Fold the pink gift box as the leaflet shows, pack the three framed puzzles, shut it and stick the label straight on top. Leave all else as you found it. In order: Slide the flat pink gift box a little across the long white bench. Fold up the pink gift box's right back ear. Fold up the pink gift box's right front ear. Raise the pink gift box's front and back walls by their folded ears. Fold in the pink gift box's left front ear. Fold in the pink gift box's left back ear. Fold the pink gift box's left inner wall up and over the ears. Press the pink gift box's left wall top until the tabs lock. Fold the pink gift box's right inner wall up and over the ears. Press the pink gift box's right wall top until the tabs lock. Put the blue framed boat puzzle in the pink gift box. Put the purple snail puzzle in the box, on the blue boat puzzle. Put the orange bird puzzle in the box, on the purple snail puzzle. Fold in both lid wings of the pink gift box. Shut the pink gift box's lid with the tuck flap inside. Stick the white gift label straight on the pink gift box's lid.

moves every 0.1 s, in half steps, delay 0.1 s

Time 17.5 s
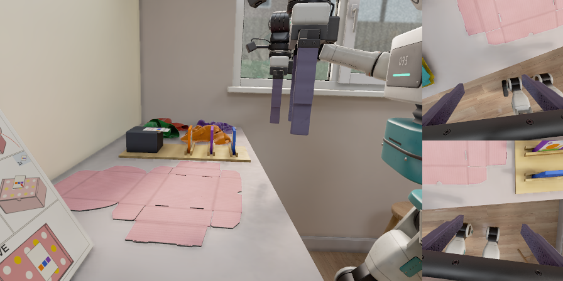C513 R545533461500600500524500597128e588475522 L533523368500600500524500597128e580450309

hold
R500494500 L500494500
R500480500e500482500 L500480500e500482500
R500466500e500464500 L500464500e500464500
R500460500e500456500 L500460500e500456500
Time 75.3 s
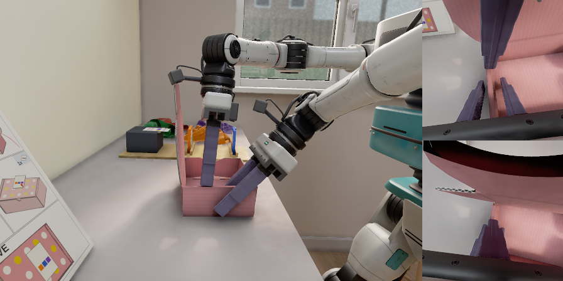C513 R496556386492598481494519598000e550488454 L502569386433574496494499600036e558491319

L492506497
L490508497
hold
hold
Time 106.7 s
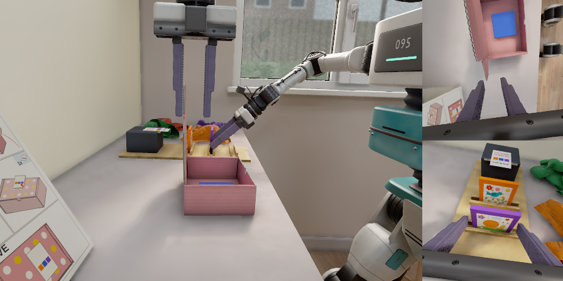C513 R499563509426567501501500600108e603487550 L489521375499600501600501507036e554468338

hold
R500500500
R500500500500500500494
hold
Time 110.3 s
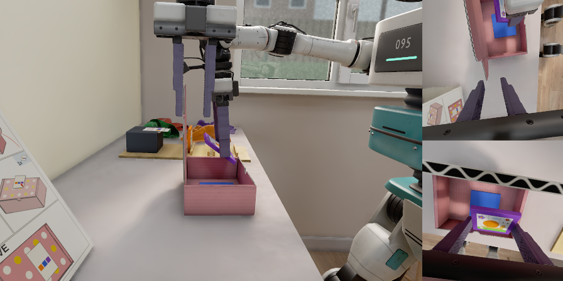C513 R505549421511599501493500600087e548475476 L489521375499600501600501507036e554468338

R498508488
hold
hold
hold
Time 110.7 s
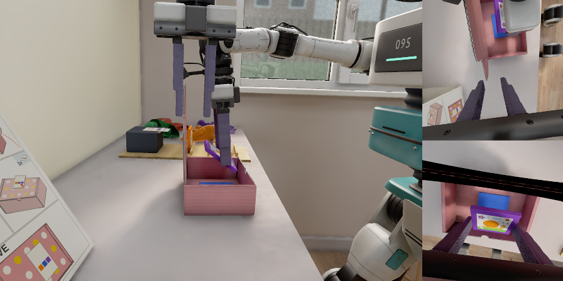C513 R506551416510599501493500600087e548476472 L489521375499600501600501507036e554468338

R502510500500500500508
R502526496
R503546494
R503558494
R501556496
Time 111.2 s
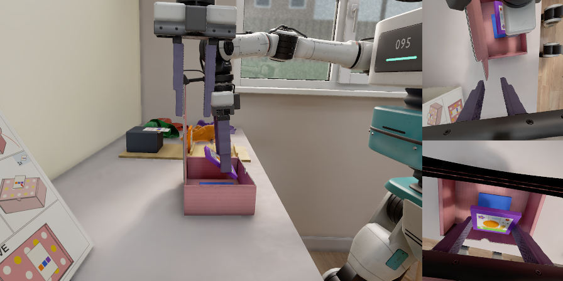C513 R506557416510599501493500600087e547479472 L489520375499600501600501507036e554468338

R498548498
R496538498
R496534499500500500508
R498536500
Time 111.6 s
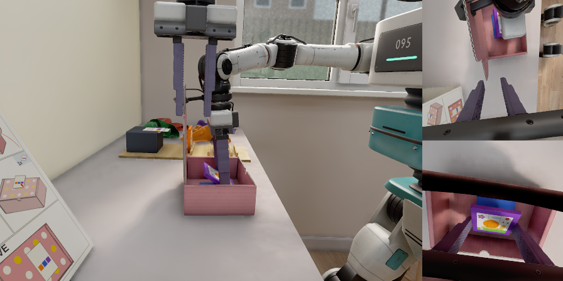C513 R506565415511599500493500600088e547485470 L489520375499600501600501507036e554468338

R498522500500500500514
R500510500
R500498500e500488500
R500484500e499484504
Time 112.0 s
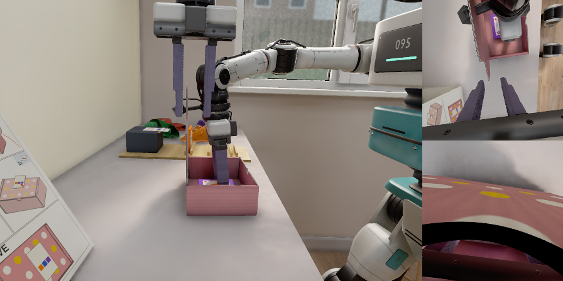C513 R505571415511599501493500600102e547488469 L489521375499600501600501507036e554468338

R500466502e501476508
R501440508500500502500
R502420514499500504500
R500422534501500510500
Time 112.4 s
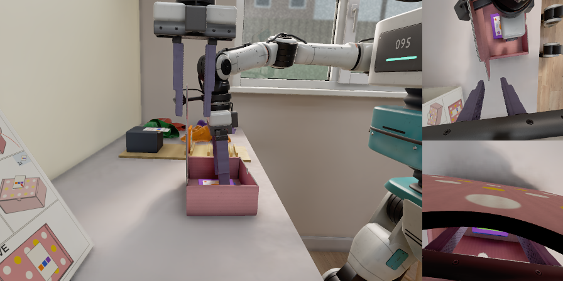C513 R505565415511599501493500600102e547482471 L489520375499600501600501507036e554468338

R495436556500500516500
R490458579499502522500
R490474595499504526500e526462612
R491488602498502528500e536468613
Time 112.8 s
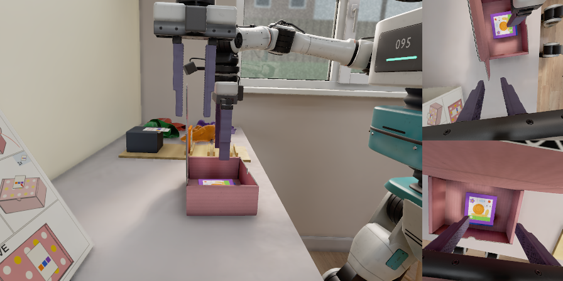C513 R504549427498600501494499600102e549472487 L489521375499600501600500507036e554468338

R491492604499502526500e543478606
R491496604501502524500
R489496605501502526500
R489496605501502526500
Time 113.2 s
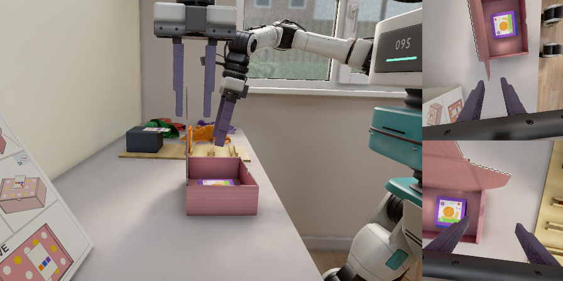C513 R502547450477597500496499600102e558467511 L489521375499600501600500507036e554468338

R489498605501502526500e566506587
R487500603498502528500
R485504603498502530500
R483508603500504530500
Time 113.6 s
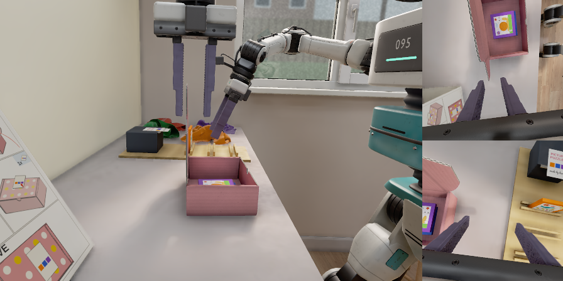C513 R499547473457590500498499600102e573469531 L489520375499600501600501507036e554468338

R483508603500504530510
R483508603500502532500
R481508600500502532500e581534543
R485508583501502526500
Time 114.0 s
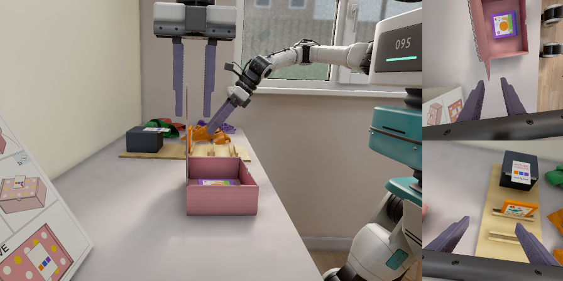C513 R496548495437578500500500600102e591478545 L489521375499600501600500507036e554468338

R488504563499502520500
R493502537
R496500516499502504500
hold
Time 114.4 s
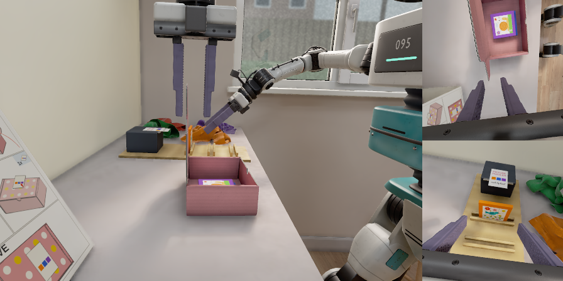C513 R493549509426568501501500600112e603483550 L489520375499600501600501507036e554468338

hold
R500500500
hold
R500502500
R492508501
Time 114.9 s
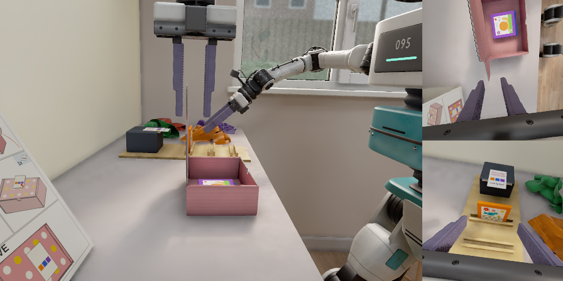C513 R493549510426567501501500600112e603483550 L489520375499600501600501507036e554468338

R482518500500500500496
R468532498
R458540499
R456542500
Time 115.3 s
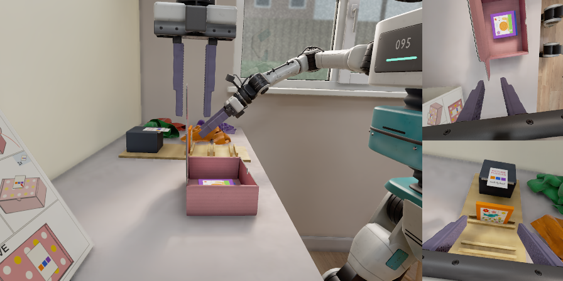C513 R488555510426567501501500600108e598483548 L489520375499600501600501507036e554468338

R458538501
R467530502
R478520501
R490510501
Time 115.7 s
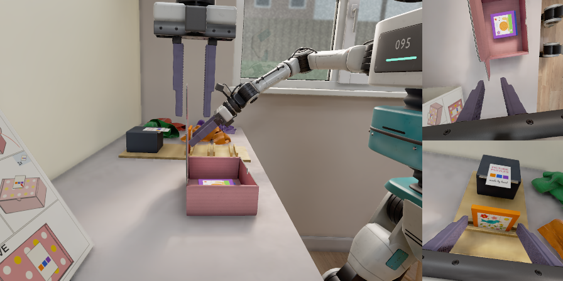C513 R480562510426567501502500600108e589485544 L489521375499600501600501507036e554468338

R496502499
hold
R500500500502500500494
hold
R500500500500500500500
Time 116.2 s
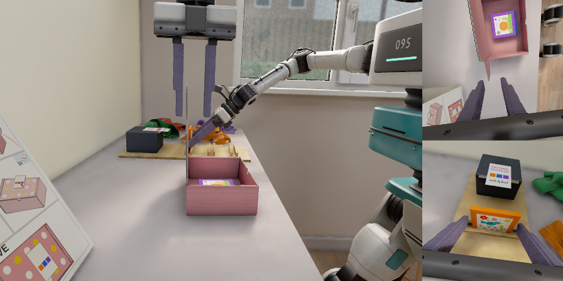C513 R479563510426567501502500600108e587485544 L489520375499600501600501507036e554468338

hold
R502500500500500500494
R502500500500500500494
R500500500500500500494
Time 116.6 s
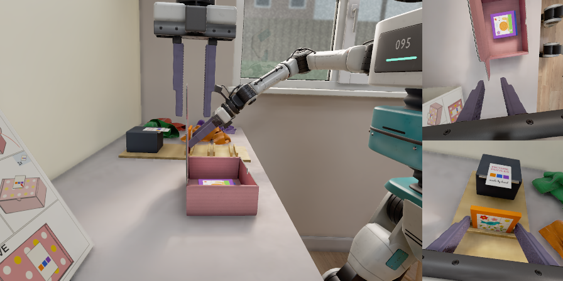C513 R479563510426567501501500600098e587485544 L489521375499600501600501507036e554468338

R500500500500500500494
R500500500500500500494
R500500500500500500494
R500500500500500500494
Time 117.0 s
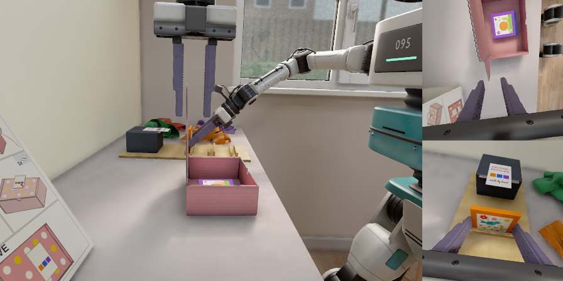C513 R479563510426567501501500600087e587485544 L489521375499600501600501507036e554468338

hold
R500500500500500500494
R500492500
R500480500e502486500
R505462495500500498500
R512450483501500496500
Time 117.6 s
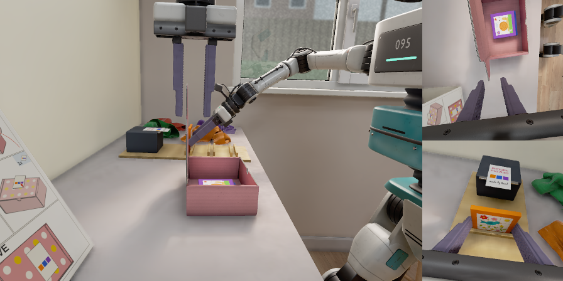C513 R479561510426567501501500600087e588484544 L489520375499600501600501507036e554468338

R529450465499500490500
R541454449500498484500
R547464431501498474500
R545474419502498468500e459456471
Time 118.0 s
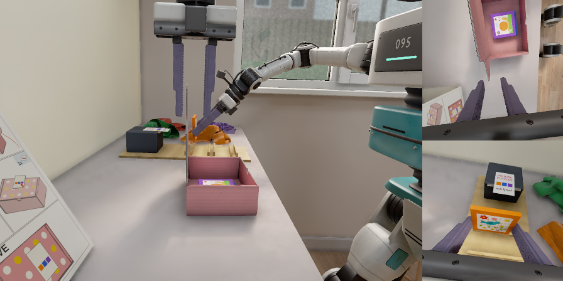C513 R485550503431572501501500600087e589479544 L489521375499600501600501507036e554468338

R541484413501496464500e445452457
R539488412501496462500
R540490410501496462500
R538490410501498462500
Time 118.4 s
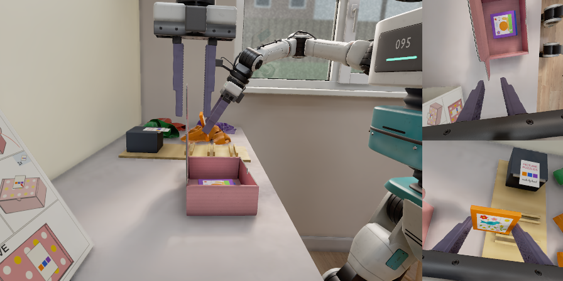C513 R494546485451587500499499600087e579470536 L489521375499600501600501507036e554468338

R536492410501498462500
R534494408501496464500e440478420
R526496405500496468500e442486414
R519500400500498472500e443500408
